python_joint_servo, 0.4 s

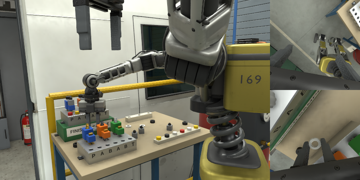R joints 86 25 -103 76 -90 75 120, 519 -130 72, 0 0 -100, -94 -35 0, 29. L joints 16 129 28 126 -33 97 -136, 225 257 412, 0 0 -100, 0 -100 0, 110. Torso joints 444. Base. Camera 0 643 391, 37 -91 -17, -93 -37 -2
right.servo_j([1.503, 0.444, -1.796, 1.320, -1.567, 1.307, 2.100])
right.gripper.move(0.029)
left.servo_j([0.275, 2.250, 0.482, 2.199, -0.572, 1.690, -2.368])
left.gripper.move(0.110)
torso.move(0.444)
base.move(0.000, 0.000, 0.000)

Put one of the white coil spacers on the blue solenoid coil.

right.servo_j([1.642, 0.311, -1.763, 1.400, -1.470, 1.415, 2.290])
right.gripper.move(0.000)
left.servo_j([0.274, 2.253, 0.485, 2.195, -0.569, 1.692, -2.369])
torso.move(0.443)
